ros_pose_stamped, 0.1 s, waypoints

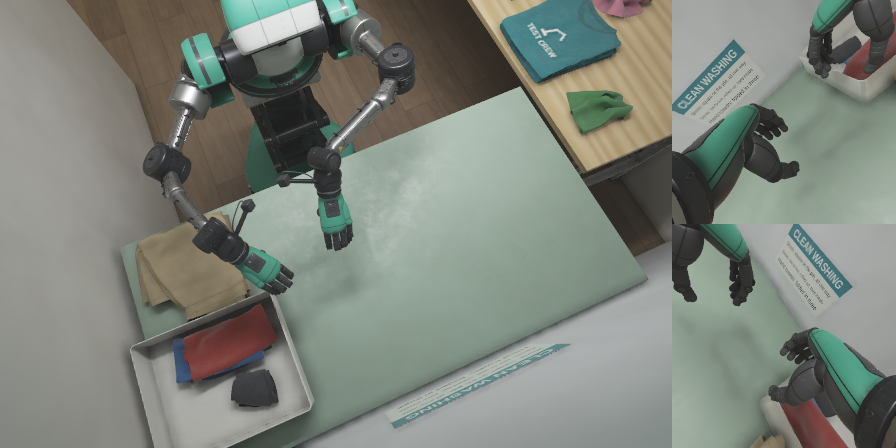R 698 -234 193, 6 9 -99, 82 56 10, 52, tips 15 13 124, 21 81 125, 4 80 125, -13 81 122, -27 83 109. L 658 -72 189, 9 -6 -99, -98 18 -10, 51, tips 15 -14 124, 21 -80 125, 4 -80 125, -12 -81 121, -28 -83 109. Base. Camera 930 -147 1206, -27 10 -96, 40 92 -2
right_pose: {position: {x: 0.6978, y: -0.2340, z: 0.1929}, orientation: {x: 0.466, y: 0.883, z: 0.053, w: 0.008}}
right_gripper: {position: 0.0522}
right_thumb: {thumb_x: 0.0147, thumb_y: 0.0133, thumb_z: 0.1244}
right_index: {index_x: 0.0214, index_y: 0.0806, index_z: 0.1251}
right_middle: {middle_x: 0.0038, middle_y: 0.0804, middle_z: 0.1250}
right_ring: {ring_x: -0.0128, ring_y: 0.0811, ring_z: 0.1220}
right_little: {little_x: -0.0271, little_y: 0.0832, little_z: 0.1094}
left_pose: {position: {x: 0.6579, y: -0.0723, z: 0.1888}, orientation: {x: -0.638, y: 0.768, z: -0.052, w: 0.014}}
left_gripper: {position: 0.0513}
left_thumb: {thumb_x: 0.0148, thumb_y: -0.0137, thumb_z: 0.1244}
left_index: {index_x: 0.0210, index_y: -0.0800, index_z: 0.1252}
left_middle: {middle_x: 0.0038, middle_y: -0.0799, middle_z: 0.1249}
left_ring: {ring_x: -0.0124, ring_y: -0.0809, ring_z: 0.1214}
left_little: {little_x: -0.0278, little_y: -0.0829, little_z: 0.1093}
base: {forward: 0.0000, left: 0.0000, turn_left: 0.000}

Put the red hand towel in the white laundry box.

right_pose: {position: {x: 0.6908, y: -0.2287, z: 0.1934}, orientation: {x: 0.466, y: 0.884, z: 0.048, w: 0.005}}
right_gripper: {position: 0.0589}
right_thumb: {thumb_x: 0.0147, thumb_y: 0.0083, thumb_z: 0.1244}
right_index: {index_x: 0.0214, index_y: 0.0856, index_z: 0.1251}
right_middle: {middle_x: 0.0038, middle_y: 0.0854, middle_z: 0.1250}
right_ring: {ring_x: -0.0128, ring_y: 0.0861, ring_z: 0.1220}
right_little: {little_x: -0.0271, little_y: 0.0882, little_z: 0.1094}
left_pose: {position: {x: 0.6529, y: -0.0624, z: 0.1893}, orientation: {x: -0.636, y: 0.771, z: -0.047, w: 0.009}}
left_gripper: {position: 0.0590}
left_thumb: {thumb_x: 0.0148, thumb_y: -0.0077, thumb_z: 0.1244}
left_index: {index_x: 0.0210, index_y: -0.0850, index_z: 0.1252}
left_middle: {middle_x: 0.0038, middle_y: -0.0859, middle_z: 0.1249}
left_ring: {ring_x: -0.0124, ring_y: -0.0859, ring_z: 0.1214}
left_little: {little_x: -0.0278, little_y: -0.0879, little_z: 0.1093}
base: {forward: -0.0003, left: 0.0003, turn_left: 0.000}
